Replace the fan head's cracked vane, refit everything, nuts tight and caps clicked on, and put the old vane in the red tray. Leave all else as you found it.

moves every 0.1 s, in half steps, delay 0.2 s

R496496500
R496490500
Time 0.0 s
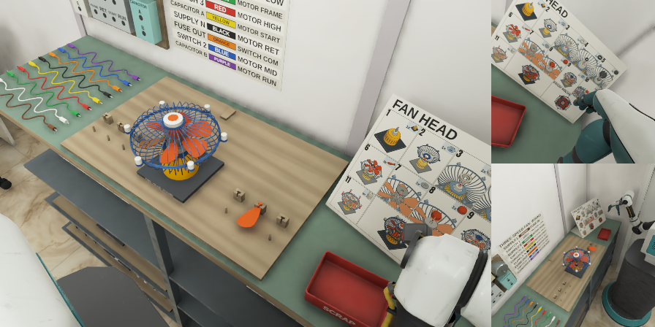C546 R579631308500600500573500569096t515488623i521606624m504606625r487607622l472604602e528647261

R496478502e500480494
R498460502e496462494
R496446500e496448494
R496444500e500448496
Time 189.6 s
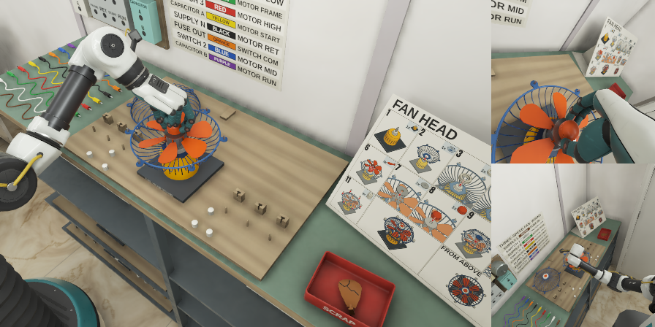C546 R460641416500600501597500474027t515526624i524567625m507567625r490542556l478542551e389627365

R496500498498530500500
R496500498498510500500
hold
hold
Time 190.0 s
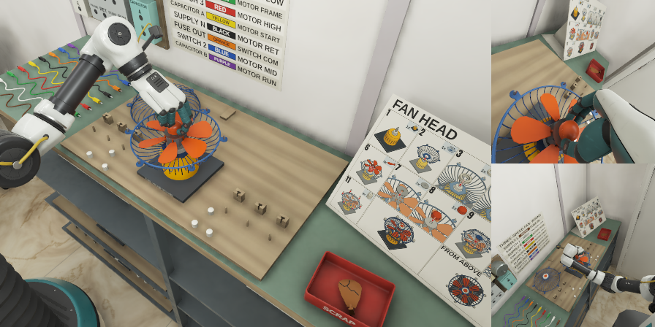C546 R460641416501600501587500451027t515525624i524567625m506567625r490542556l478542551e389624372

R496498498t502511498i499496499m500495499r500501500
R496498498498496502500t500503500i500499500m500499500r500501500
R496498498498478502500t500498500i500501500m500501500r500499500
R496498498500452500500t500496500i500503500m500503500r500499500
R496500496500422500500t499496500i500505500m500505500
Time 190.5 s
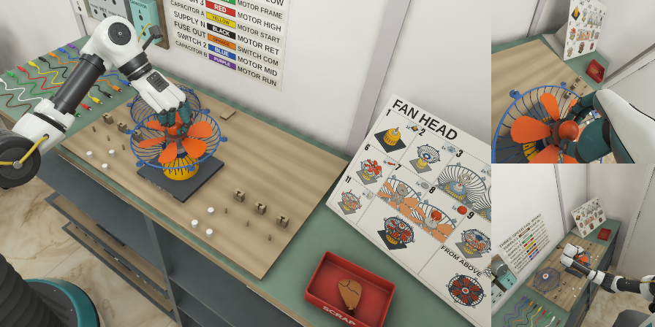C546 R460641416500600500590500457029t515524625i524568625m506568625r490542556l478542551e389625370

R496498496500400500500
R496496498500392500500t500498500i500503500r500499502l500499501
R496494498502388500500m500501500r500499506l501497503
R496494500502390500500i500501500m500501500l501498505
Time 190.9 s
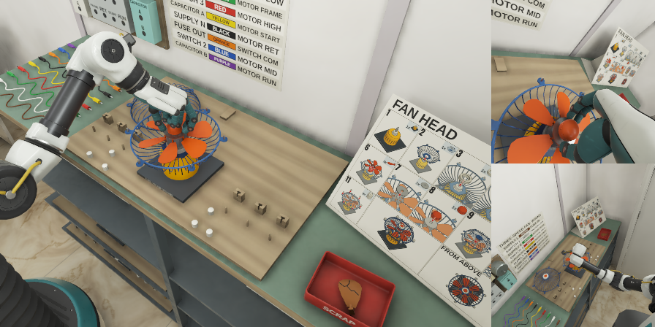C546 R460642415500600499597500523037t515520625i524573625m506573625r491541556l478542551e394628350

R496494500502392500500
R496496502502398502500r500500502l500500502
R496494502502406502500r500500502l500500503
R498494502502412502500
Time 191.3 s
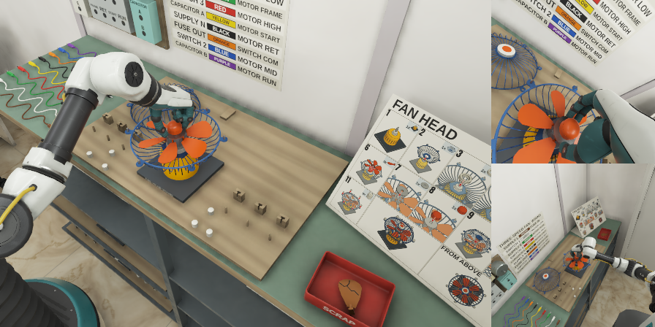C546 R459642415500600499551500586039t515520624i524573625m506574625r491541562l479540556e408616328

R500494500502412500500r499500502l500500503
R502496500500414500500t500504500i500497500m500497500r499500503l500500502
R502496500500412500500t500505500i500495500m500495500r500500502
R498496502500408502500t500505500m500495500
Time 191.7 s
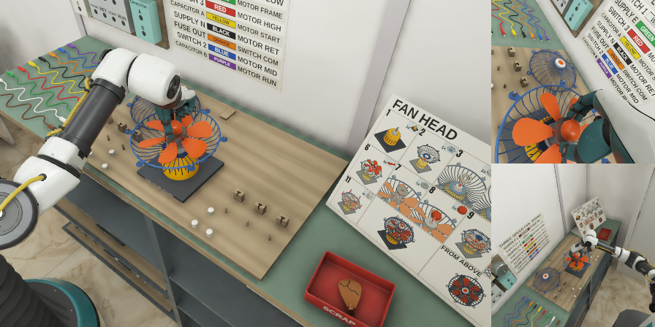C546 R459642415501600499489501599038t515520624i524573625m506573625r490540565l479539559e414608332

R496496502500412502500t500505500i500495500m500501500
R496496500500426500500t500504500i499500500m500501500
R496494498500460500500t500503499i499499499m500498499
R496494498500508498500t500509498i499496499m500493499r500500498l500500498
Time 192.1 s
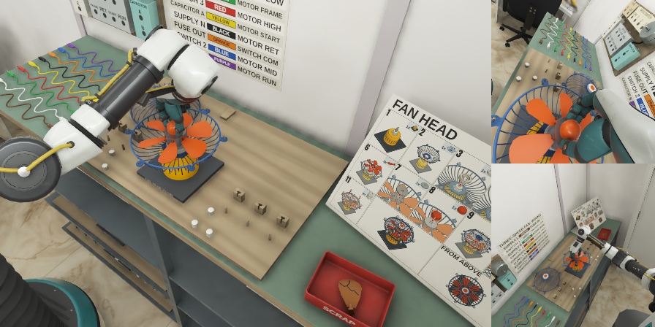C546 R460642416500600500433500574030t515525625i524568626m506571625r490541566l479539559e415604354

R498496498500552498500t501516495i499493498m500491497r500500497l501500497
R498496496500578498500t501517495i499493498
R496496496500590500500t501515496i499494499r500500497l501501497
R496494498500592500500t502515496i499492499m499492498r500500497
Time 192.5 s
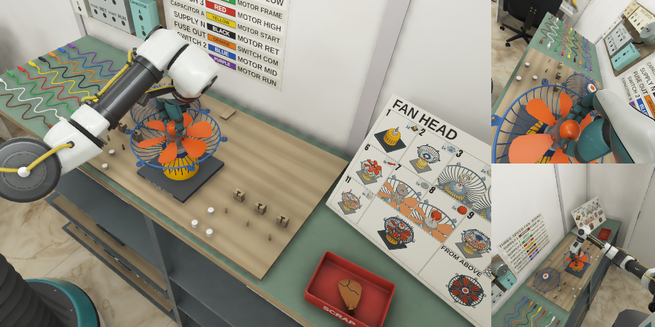C546 R460642415500600500455500589027t515527624i523568625m507569625r490541563l479539557e415607343

R496494500500588500500i499492498l500500498
R496494500500588498500r500500497l500500498
R498494500500588498500l500500498
R498496500500592498500
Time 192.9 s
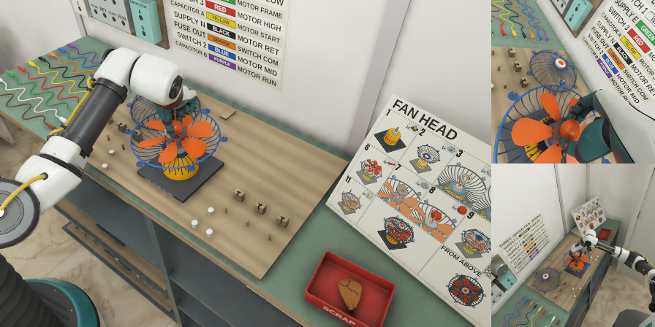C546 R459642416500600500519500598026t515527624i523568625m506569625r491540560l479540554e412610327

R498494498500598498500m500492497r499501498l500501498
R498494498500604498500
R498494498498610498500
R498494498498612500500r500501498l500501499
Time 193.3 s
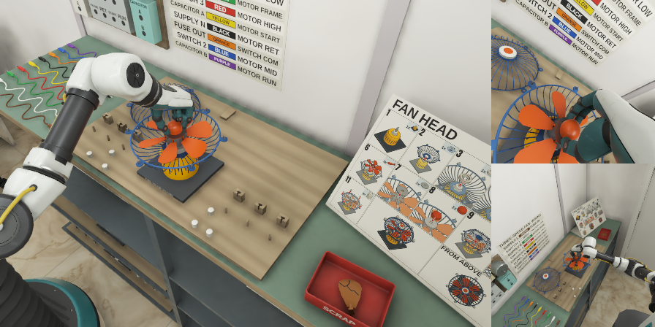C546 R459642416500600501579500561026t516527624i524568625m506568625r490541558l479541552e402623335

R498494498498614500500
R498494496496612500500t501512497i499493499m500494498r500501499
R496494496496596498500t500505499i500497500m500498500
R496494498498568498500t499500500i500501500m500501500r500499501l500499501
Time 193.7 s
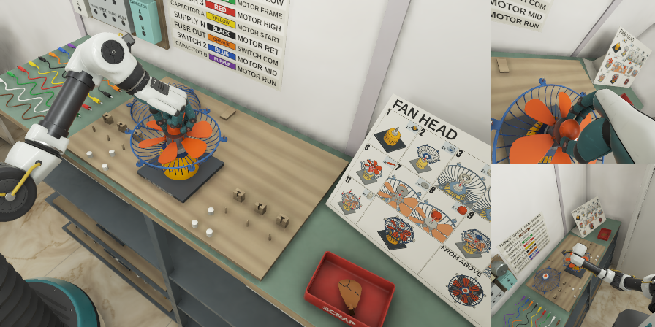C546 R459642416499600501599501483026t517527624i524568625m506568625r490542556l478542551e390628362

R496494496498522500500t499498500i500503500m500503500
R496494496498472500500t500496500i500505500m500505500
R498496496500430500500m500504500
R498498498500402500500i500501500m500502500
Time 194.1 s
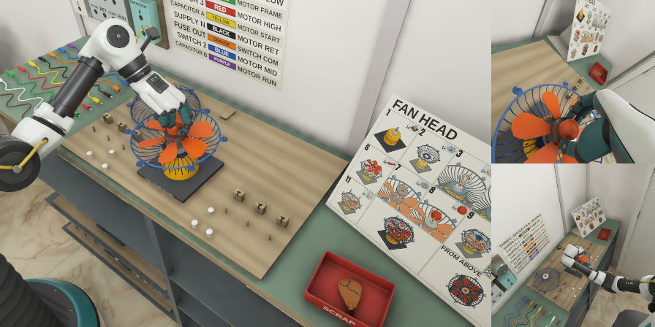C546 R459642415500600500593500464032t517524624i524571625m506571625r490541557l478541552e389626368

R498496500500390500500t499498500r500500503l501499502
R496496502502388500500t499498500i499500500l501499504
R496496502502386500500i500501500m500501500r500499503l500499503
R494496502502388500500t499499500r500499505l501498503
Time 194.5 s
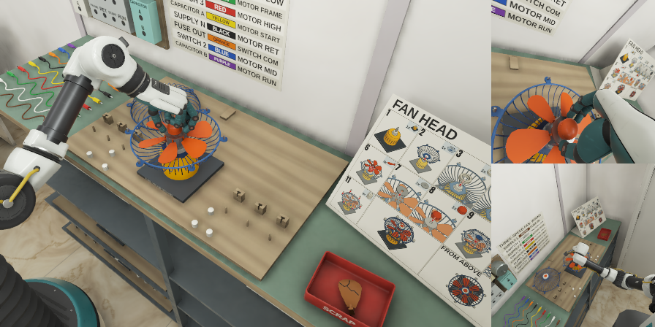C546 R460642415500600499592500538037t516521624i524572625m506573625r490541559l478540554e397627345

R494494502502396502500l501499503
R496494502502404502500r500500504
R498494502502410502500
R498494502502412502500r500500502l500500501
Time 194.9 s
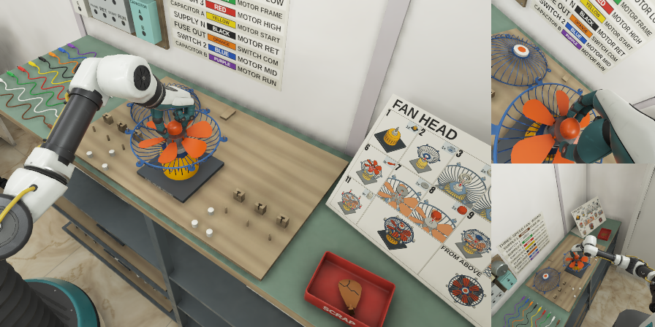C546 R459642415500600499539501592039t515520624i524573625m506574625r490540564l479539558e410613327

R498496502502414502500t500501500i500499500l500500502
R500496502502412500500t500505500i500495500m500496500
R498496502502408500500
R496494502500410500500t500505500i500495500m500496500
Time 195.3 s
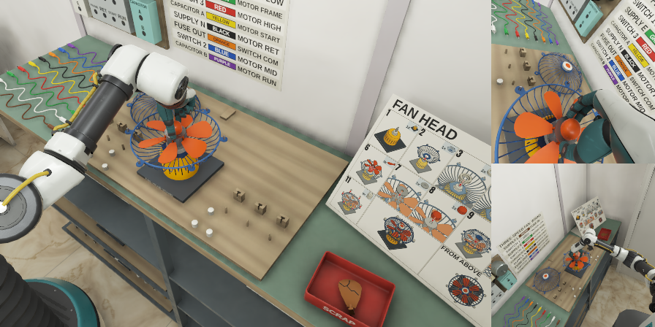C546 R460642415500600499476501597036t515521624i524572625m506573625r490540566l479539559e414608336

R496496502500424500500t500504500i499500500m500496500
R496496500500452500500t500504500i500501500m500501500
R496494498500498500500t499505499i500497500m500499500l500500499
R496496498500542498500t500511497i500493499m500496499r500500498l500500498
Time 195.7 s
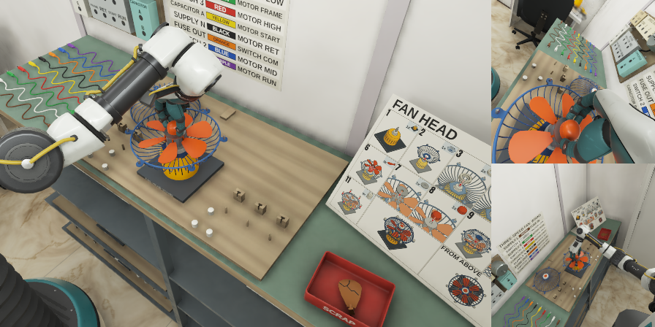C546 R459642416500600500429500571030t516525625i523570625m506569625r490540566l479539560e415603355

R498496496500574498500t500518495i499490498m500492498r500500497l501500497
R496496498500588500500t502515496i499493498m500494498r500500497
R496496500500592500500m500493498r500500497l501501497
R496494500500590500500t503515496i498492498m500493497r500500497
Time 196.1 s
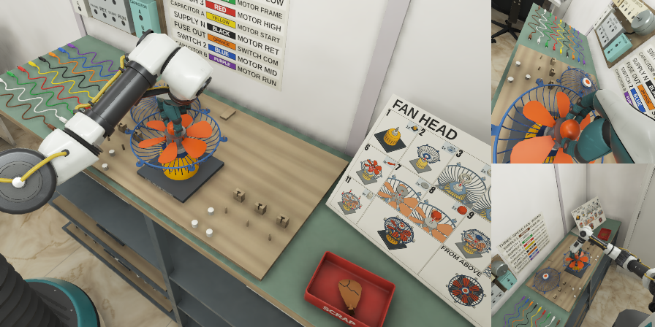C546 R459642415500600500468500595026t514527624i524567625m506569625r490540564l479539557e414608338

R496494500502588500500r500500497l500500498
R496494500502588498500t504515496r500500497l500500498
R498494500500590498500
R498494500500596498500r500501497l500501498
